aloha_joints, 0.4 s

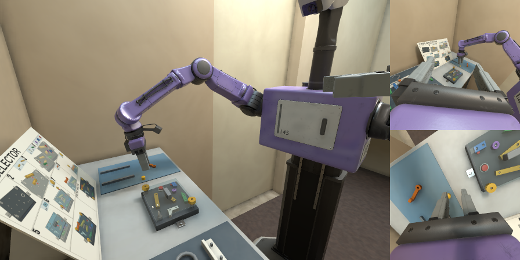R joints 130 25 4 69 6 -84 44, 556 -395 81, -17 8 -98, 46 89 0, 32. L joints 151 84 54 126 -11 -37 140, 446 145 402, 39 -92 -9, -92 -39 -3, 94. Torso joints 714. Base. Camera 822 230 429, -61 -73 -31, -76 65 -2
[2.632, 1.463, 0.938, 2.197, -0.193, -0.650, 2.445, 1.00, 2.272, 0.445, 0.071, 1.213, 0.103, -1.466, 0.766, 0.34, 0.714, 0.000, 0.000, 0.000]

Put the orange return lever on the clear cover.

[2.632, 1.463, 0.938, 2.198, -0.194, -0.650, 2.446, 1.00, 2.250, 0.501, 0.138, 1.192, -0.056, -1.596, 0.298, 0.34, 0.714, 0.000, 0.000, 0.000]
